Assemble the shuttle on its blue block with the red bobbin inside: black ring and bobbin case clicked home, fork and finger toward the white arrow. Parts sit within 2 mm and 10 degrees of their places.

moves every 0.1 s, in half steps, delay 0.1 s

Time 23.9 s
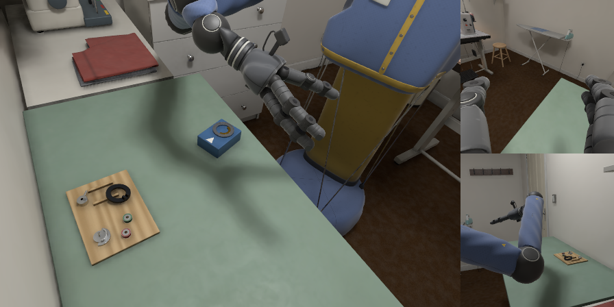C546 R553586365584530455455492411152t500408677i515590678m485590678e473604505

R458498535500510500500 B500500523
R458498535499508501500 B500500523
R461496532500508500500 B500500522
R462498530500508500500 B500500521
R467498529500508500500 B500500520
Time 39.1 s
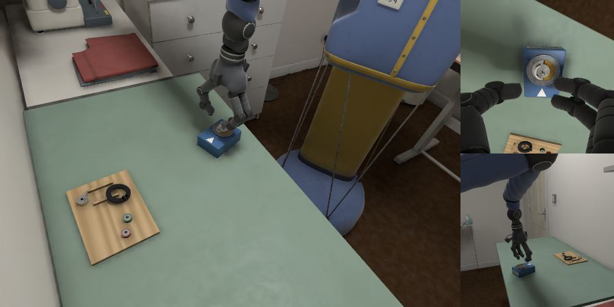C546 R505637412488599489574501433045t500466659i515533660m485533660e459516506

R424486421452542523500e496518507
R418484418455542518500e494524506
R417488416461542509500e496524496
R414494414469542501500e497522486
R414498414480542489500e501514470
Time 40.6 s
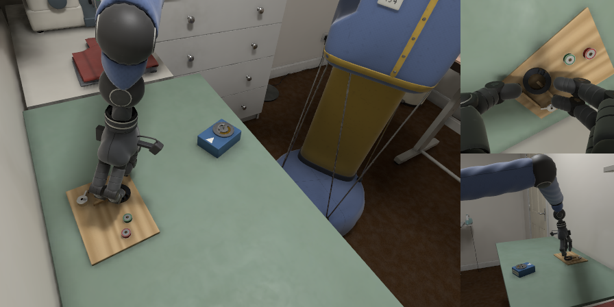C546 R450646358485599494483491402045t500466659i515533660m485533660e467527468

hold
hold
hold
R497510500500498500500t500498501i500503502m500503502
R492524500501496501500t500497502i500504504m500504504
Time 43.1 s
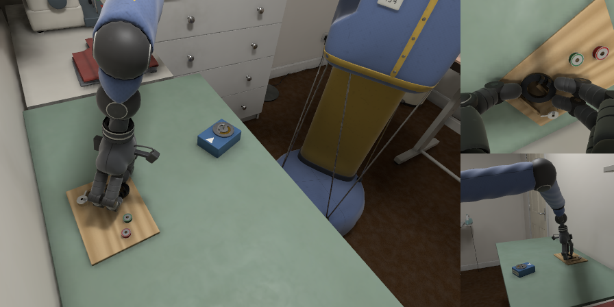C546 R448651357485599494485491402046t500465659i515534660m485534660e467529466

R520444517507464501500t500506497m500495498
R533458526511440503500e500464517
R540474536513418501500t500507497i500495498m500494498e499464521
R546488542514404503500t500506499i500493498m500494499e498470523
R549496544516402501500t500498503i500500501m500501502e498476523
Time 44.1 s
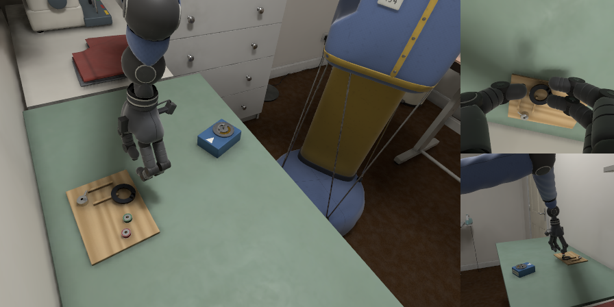C546 R460640368488599495567504426029t500474659i515525660m485525660e466516476

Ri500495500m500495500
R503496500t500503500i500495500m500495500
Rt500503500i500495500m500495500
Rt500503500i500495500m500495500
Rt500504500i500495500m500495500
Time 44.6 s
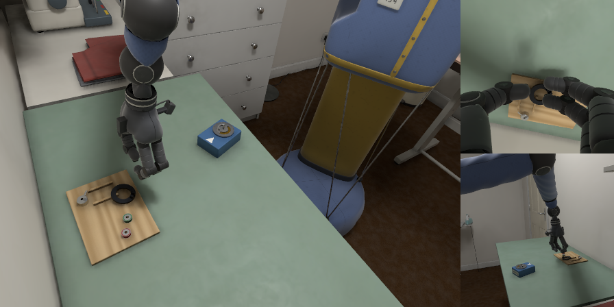C546 R460640368488599495567504426017t500478659i515518660m485518660e466516476

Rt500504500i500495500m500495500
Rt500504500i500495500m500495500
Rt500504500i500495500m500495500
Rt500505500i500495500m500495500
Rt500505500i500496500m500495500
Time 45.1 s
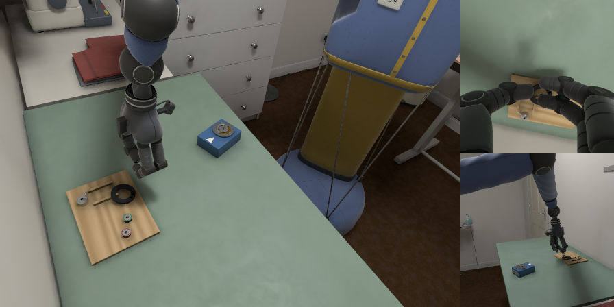C546 R460640368488599495567504426005t500484659i515511660m485511660e466516476

R501496501500498500500t500497499i500507500m500507500
R503496500501488501500t500487500i500517500m500517500
R500496497503474503500t500478500i500519500m500523500
R498496493506452506500t500479504i500523504m500523504
R497496489509430506500e511486480
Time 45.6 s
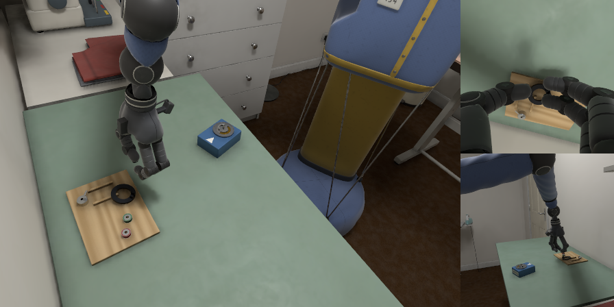C546 R460640368488599495573505432023t500476659i515521660m485522660e466515475

R497496486510414507500e515480473
R493496485511406508500e518474473
R493496487513402510500
R494494486514402508500
R494496486514402508500e521478467
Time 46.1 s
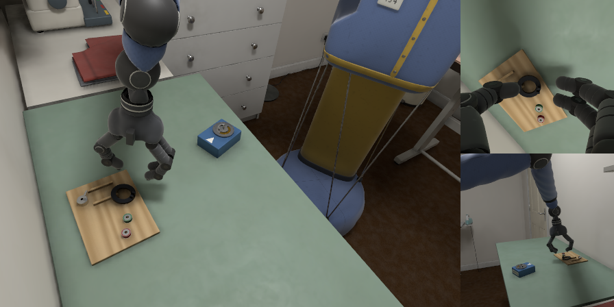C546 R458640364486599495599514504052t500462663i515537664m485537664e470509470

R494496486514402508500e522476469
R493494485514402508500e524476467
R494496486516402510500e525476468
R494496486516402510500e526476467
R494498486514408508500
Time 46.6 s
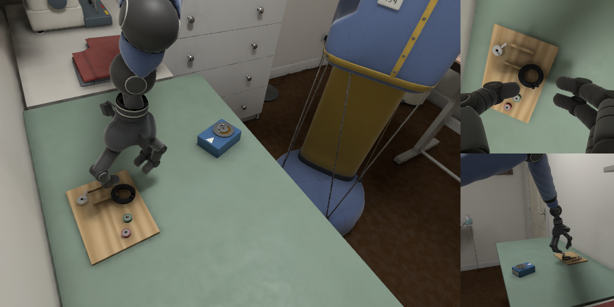C546 R456640360484599495556513582052t500462663i515537664m485537664e476501462

R496508487513422507500e508510477
R497520492509442506500e490538490
R497526497506466503500e479556499
R500524500501484501500e479554502
R501514501e486538500
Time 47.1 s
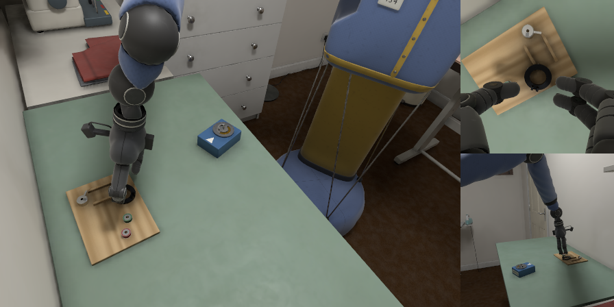C546 R454643357483598495497505600052t500462663i515537664m485537664e477503458

hold
hold
hold
hold
hold
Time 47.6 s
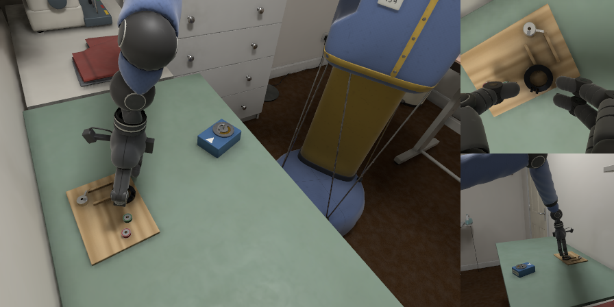C546 R454646357482598494495505600052t500462663i515537664m485537664e475507459

hold
R503498503
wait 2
R501496501
hold
R500500500
R497506500503500500500e497524492
R494512500e494534492
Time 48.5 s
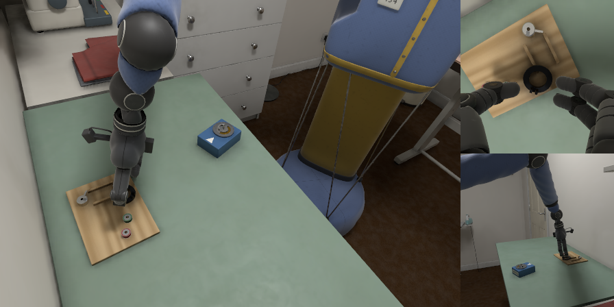C546 R453646357482598494495505600052t500462663i515537664m485537664e475507459

R494514500e491536494
R497518500500498500500e489542497
R497520500e486550500
R497520500e487550499
R500516500e490542499
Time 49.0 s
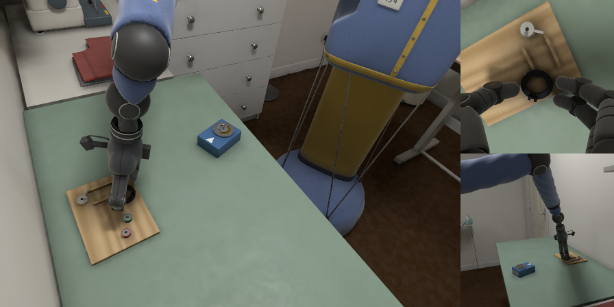C546 R452651357483598496495503600052t500462663i515537664m485537664e473516459

R503510500e494530497
Re499516496
hold
hold
R503500500501502501500e500520492
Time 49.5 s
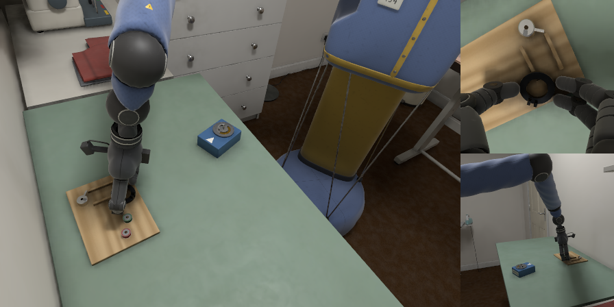C546 R451654357483598496494504600052t500462663i515537664m485537664e471520460

R503500497e500526489
R504500499501502501500
R503500500
hold
hold
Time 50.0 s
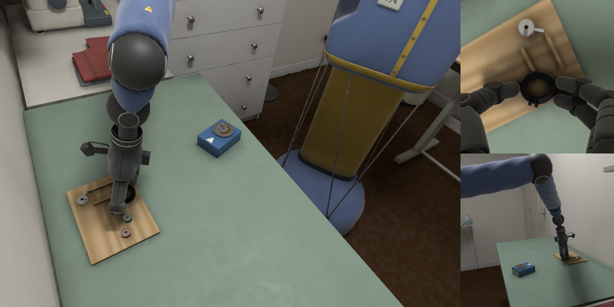C546 R451654357483598497496502600052t500462663i515537664m485537663e471523459

Rt500503496i500496496m500496497
Rt500505496i500495496m500495497
R503498500
Rt500498502i500501500m500501500
Rt500501501i500499500m500499500
R503494500i500498499m500498499e497516500
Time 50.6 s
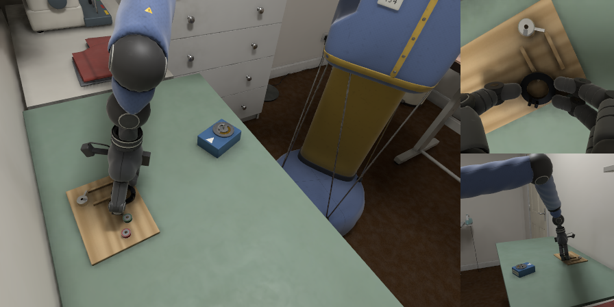C546 R451654357482598497496502600047t500465660i515534661m485534661e471523459

R503492500t500503499e496520501
R501486501t500502498i500497499m500497499e496518501
R504476501t500503497m500497499e497508503
R506456503500502500500t500504497i500497499e497498506
R511442508499508499500m500496499e497484511
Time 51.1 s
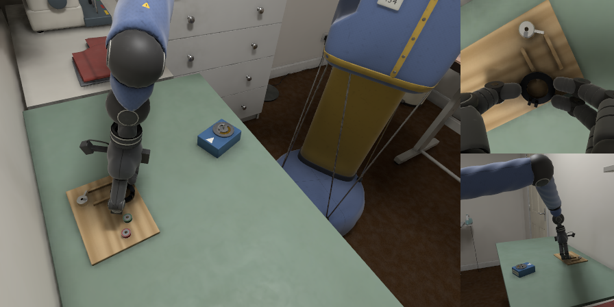C546 R451652357482598497496502600045t500465660i515533660m485533660e470524461

R527442526497524497500t500505498i500496499e495474523
R546450545493542496500e489474537
R566466564491562494500t500506497i500495498m500495498
R579484577491576492500
R583496581491580489500
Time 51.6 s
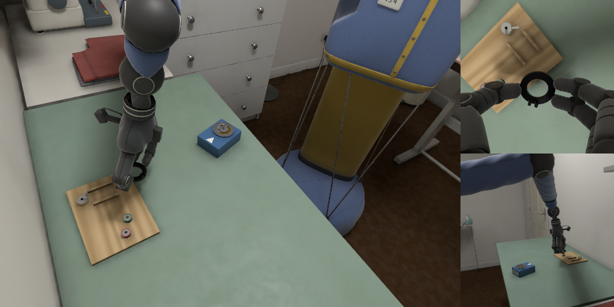C546 R460640365484599497525507597045t500465659i515533660m485533660e467518471

R582498579493580490500t500507497i500494498m500494498e477520558
R582498579494578492500e482514550
R585498579496578490500t500508497i500493498m500493498e484516548
R585500582496580490500e482522553
R582500579496580490500t500509496i500492497m500492497e485522550
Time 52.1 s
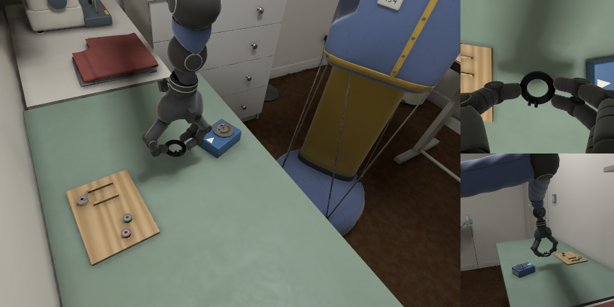C546 R482639386489599498583510555045t500465659i515533660m485533660e461522487

R582498579497580492500e488520544
R580498578498578493500t500510496i500491497m500491497e489518540
R576498574500574492500e495498534
R569500567500566492500t500511496i500490496m500490496e500476528
R556498551500552494500e500476523
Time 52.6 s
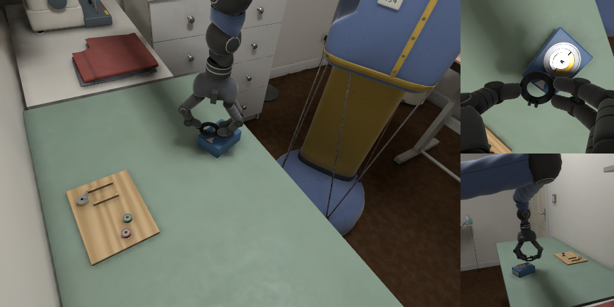C546 R502639407494600500599505487045t500465659i515533660m485533660e458524499

R537504533501532496500t500513495m500489496e499494513
R519508515501516496500
R506506506
Rt500514494i500489495
Rt500515494i500488495m500488495
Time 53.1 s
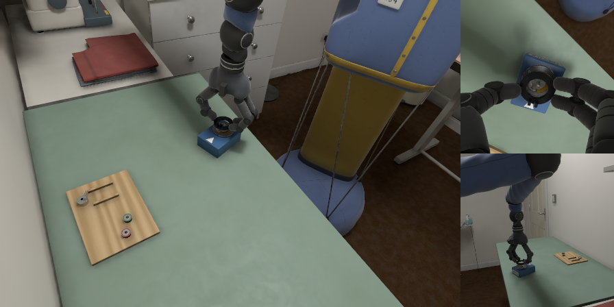C546 R510641415498600501592502460045t500465659i515532660m485533660e459522502

hold
hold
R503498500t500516493i500487495m500487495
R504498499
R504498499
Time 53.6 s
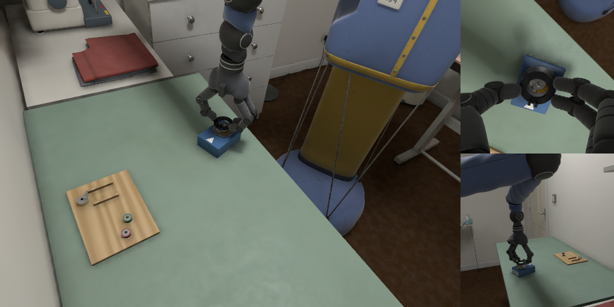C546 R510641415498600501592502461045t500465660i515532660m485533660e458522502

Rt500518492i500486494m500486494
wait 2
R504508501501504501500t500519492i500485494m500484494
R506520500503506503500
R504522499503506503500
R501514499
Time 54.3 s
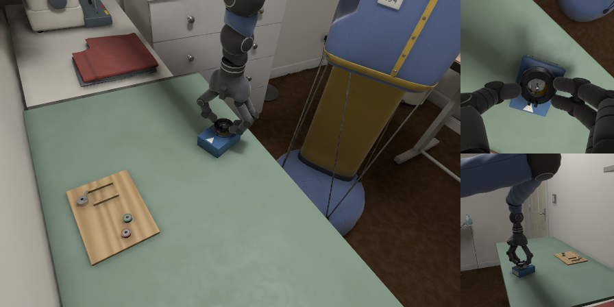C546 R510644415497600502591503459045t500465660i515532660m485532660e459523499

R503508500499500501500
R503506500
R503512500
R503518500
R501522501t500520490
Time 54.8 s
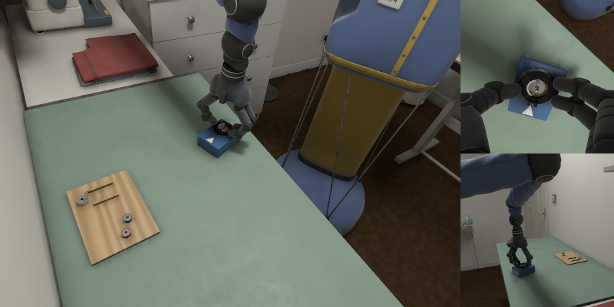C546 R510646414496600502590504458045t500464660i515532659m485532660e459524498

R503526500
R501530501
R501532501
hold
hold
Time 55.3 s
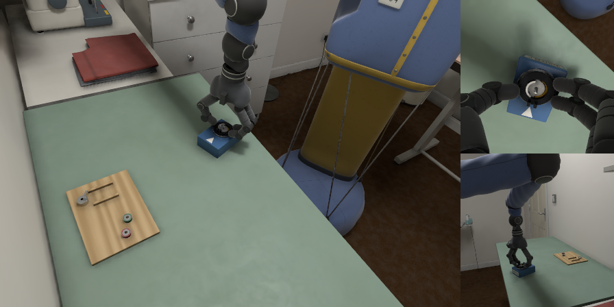C546 R511647414496600501590504458046t500463657i515532657m485532658e459525497

hold
hold
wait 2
R503518503e501502496
R504508501
R504500501
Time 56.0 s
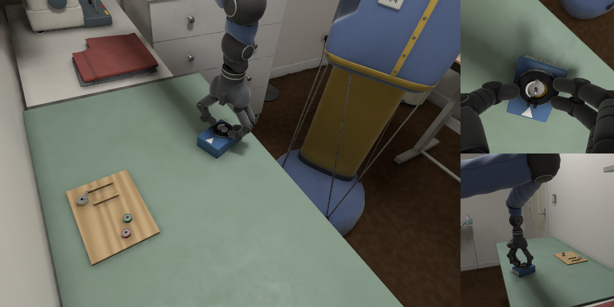C546 R510647414496600502590504458046t500463657i515532658m485532658e459524497

R504492501
R504492501
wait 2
Rt500510496i500492497m500492497
Rt500500499i500500499m500500499
R504494501t500498502i500502500m500502500
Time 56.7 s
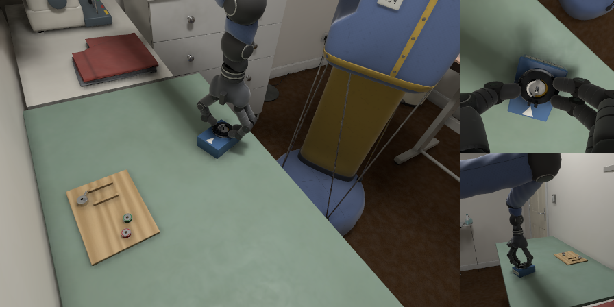C546 R510646414496600502590504458045t500464659i515532660m485532660e459523497

Rt500497504i500503502m500503502
Rt500497505i500504503m500504503
Rt500500501i500504505m500504505
Rm500503503
hold
R503490500
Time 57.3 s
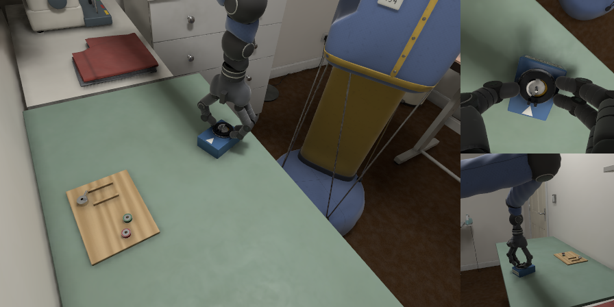C546 R511646414496600502591504458052t500462662i515537664m485537664e459523497

R503472500
R503460500497500503500t500499500
R500460497492500506500
R493468482485498513500
R480476461475498520500t500499501e497492517
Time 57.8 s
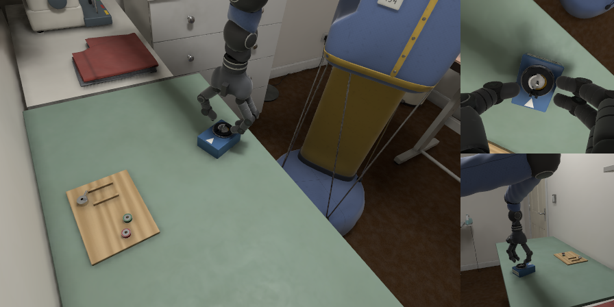C546 R510639413494600499590505458053t500462662i515537665m485537664e459521500

R464480437466496526500e497498514
R451482416461494529500e497512509
R443484403459494530500e494520506
R439484399461494529500e494528503
R438486401468496525500e494528500
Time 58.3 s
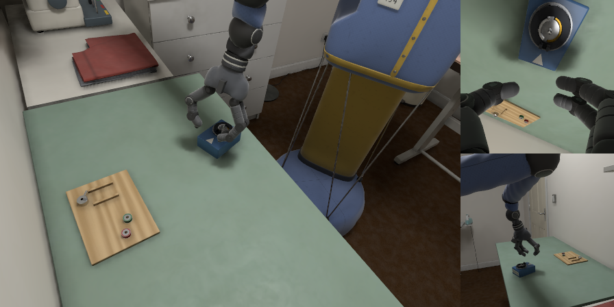C546 R499634395474592471590513459054t500461663i515537665m485537664e459520500

R435488398476496519500e497524492
R436492396487494510500e500520480
R435496392500494500500e505512460
R435504392513494490500e513500438
R432508389524494481500
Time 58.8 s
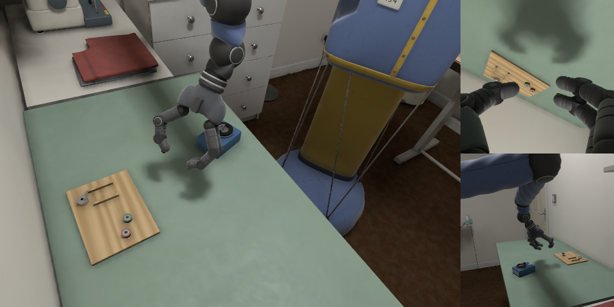C546 R482632367465583457590517461054t500461663i515537665m485537664e460524493

R436508396529496478500
R446508412529496478500
R453510422531496480500e549504375
R459516433528498483500e556510373
R468526444525498483500e560522375
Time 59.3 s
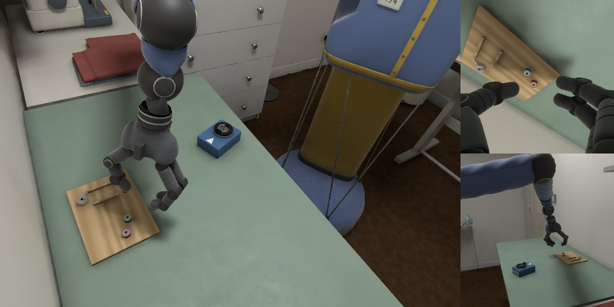C546 R466636342485597479594508468054t500461663i515537665m485537664e468523465

R472536454524498484500
R480534466520498488500
R490530482514500491500
R497516494508500494500
R501504501503500500500
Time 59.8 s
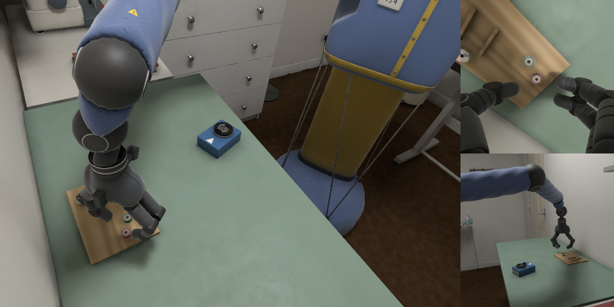C546 R459646331500600499596500470054t500461663i515537665m485537664e483530437

hold
hold
hold
hold
R501512501t500507496i500494496m500493496
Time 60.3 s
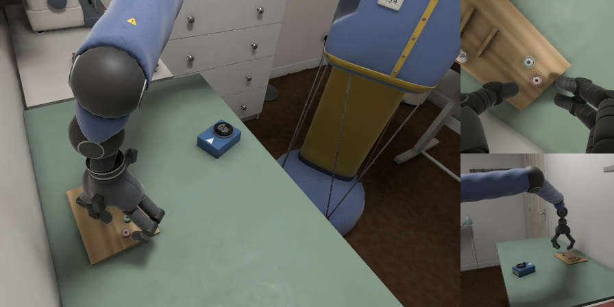C546 R459646331500600500596500471054t500461663i515537665m485537664e484530436

R500524503t500512496i500488496m500488496
R500532503t500511496i500489496
R501528501i500492498
R503520503i500494499m500494499
R503510503t500501500i500494500m500494500
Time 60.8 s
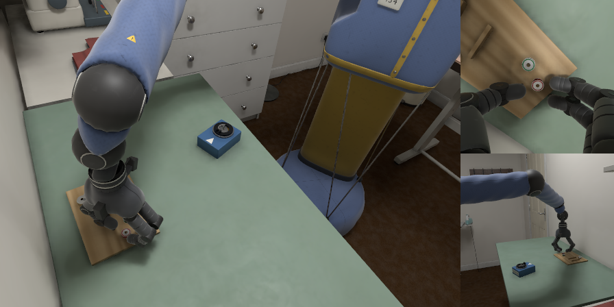C546 R459653331500600500596500471031t500472659i515526661m485526660e484535435

R503504503t500504499i500499499m500499499
Rt500510497i500496498m500497498
Rt500504500i500499500m500498500
Rt500501499i500497499m500497499
Rt500505497i500492497m500491497
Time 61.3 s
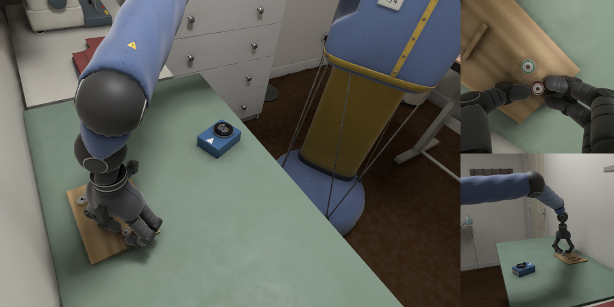C546 R459655332500600500596500471019t500480657i515521659m485521659e484536435

Rt500501500i500499500m500499500
Rt500506499i500496499m500496499
R503496503t500496503i500504502m500504502
Ri500503502
Rm500504502
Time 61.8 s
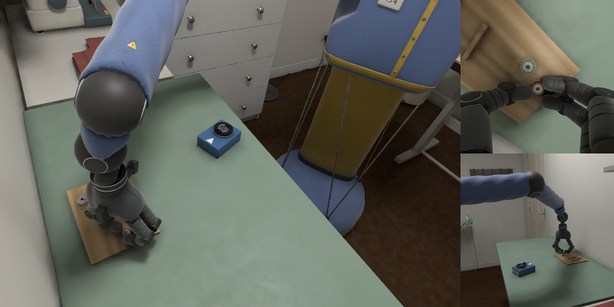C546 R459655332500600500596500471012t500482656i515517658m485517658e484536435

Rm500502501
hold
Rt500506500i500495500m500495500
R503496503
Ri500495500
Rt500503500i500495500m500495500
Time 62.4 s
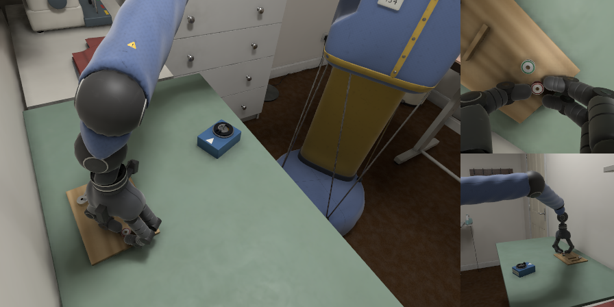C546 R459655332500600500596500471013t500482658i515517660m485517660e484536435

Rt500503500i500495500m500495500
Ri500495500m500495500
Rt500500499i500499499m500500499
Rt500502498i500498498m500499498
Rt500504497i500497497m500498498
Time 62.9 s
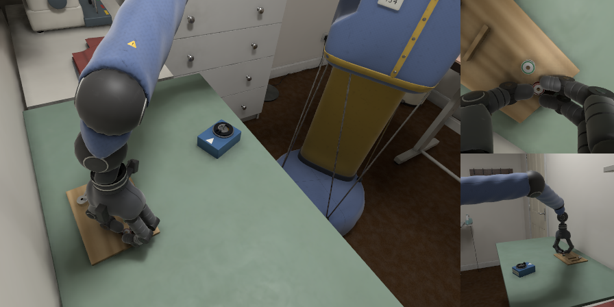C546 R459655332500600500596500471007t500484659i515513661m485513661e484535435

hold
R503494503t500505498i500496498m500496499
R503492503
R501488501
R503480500t500505497
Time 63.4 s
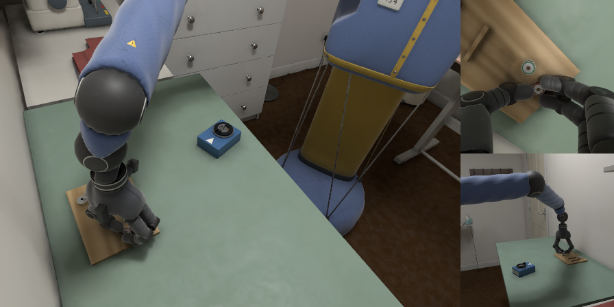C546 R459654332500600500596500471007t500484659i515513660m485513660e484535435

R504466501
R507448507
R516438521
R529438545e478460537
R542452569
